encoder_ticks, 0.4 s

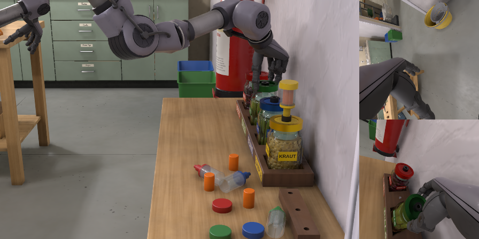R joints 24 16 77 22 -66 -9, 609 -381 145, 0 2 -100, 100 9 0, 66, tips 15 6 125, 24 87 126, 5 87 125, -12 43 56, -28 40 51. L joints -16 15 124 -20 -101 -1, 274 436 180, -48 48 -73, -87 -29 39, 96, tips 15 12 123, 26 -105 124, 5 -106 125, -16 -106 122, -40 -102 103. Torso joints 738. Base. Camera -479 -1228 507, 63 70 -33, 74 -67 0
2322,2233,2927,2296,1302,1945,66,15,6,125,24,87,126,5,87,125,-12,43,56,-28,40,51,1868,2221,3464,1818,895,2035,96,15,12,123,26,-105,124,5,-106,125,-16,-106,122,-40,-102,103,738,0,0,2048

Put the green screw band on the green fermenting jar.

2343,2107,2856,1824,1260,2559,51,18,27,123,23,76,125,5,77,124,-12,43,56,-27,40,51,1867,2221,3464,1819,895,2036,96,15,12,123,26,-105,124,5,-106,125,-16,-106,122,-40,-102,103,738,0,0,2048
